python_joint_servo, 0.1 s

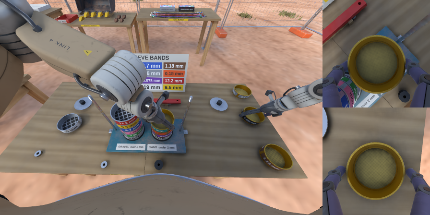R joints 104 65 -129 85 -48 2 -160, 435 -520 31, 27 0 -96, 1 -100 1, 121, tips 0 -69 146, 0 68 147. L joints 110 1 -104 120 -64 -14 -102, 336 2 137, 31 -26 -91, -64 -77 0, 100, tips 0 59 146, 0 -57 147. Torso joints 471. Base. Camera 98 -2 548, 59 1 -80, 2 -100 0
right.servo_j([1.816, 1.140, -2.253, 1.478, -0.836, 0.031, -2.791])
right.gripper.move(0.121)
right.move_thumb(0.000, -0.069, 0.146)
right.move_index(0.000, 0.068, 0.147)
left.servo_j([1.926, 0.020, -1.815, 2.093, -1.117, -0.244, -1.779])
left.gripper.move(0.100)
left.move_thumb(0.000, 0.059, 0.146)
left.move_index(0.000, -0.057, 0.147)
torso.move(0.471)
base.move(0.000, 0.000, 0.000)

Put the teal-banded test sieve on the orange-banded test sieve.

right.servo_j([1.814, 1.138, -2.251, 1.476, -0.837, 0.030, -2.782])
right.gripper.move(0.111)
right.move_thumb(0.000, -0.063, 0.146)
right.move_index(0.000, 0.064, 0.147)
left.servo_j([1.924, 0.020, -1.816, 2.092, -1.116, -0.245, -1.780])
left.gripper.move(0.078)
left.move_thumb(0.000, 0.054, 0.147)
left.move_index(0.000, -0.049, 0.148)
